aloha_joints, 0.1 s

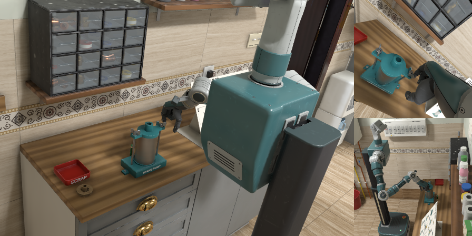R joints 18 43 -27 120 25 -81 38, 503 -188 1033, 1 -1 -100, 100 1 1, 26, tips 15 19 124, 14 78 126, 6 43 74, -10 40 66, -21 39 59. Torso joints 868. Base. Camera -349 691 1721, 60 -64 -47, -66 -73 15
[0.314, 0.755, -0.465, 2.102, 0.441, -1.407, 0.672, 0.27, 0.015, 0.019, 0.124, 0.014, 0.078, 0.126, 0.006, 0.043, 0.074, -0.010, 0.040, 0.066, -0.021, 0.039, 0.059, 0.868, 0.000, 0.000, 0.000]

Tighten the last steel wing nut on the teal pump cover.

[0.313, 0.754, -0.467, 2.106, 0.442, -1.410, 0.673, 0.23, 0.015, 0.019, 0.124, 0.016, 0.069, 0.125, 0.006, 0.044, 0.073, -0.010, 0.040, 0.065, -0.021, 0.039, 0.060, 0.868, 0.000, 0.000, 0.000]
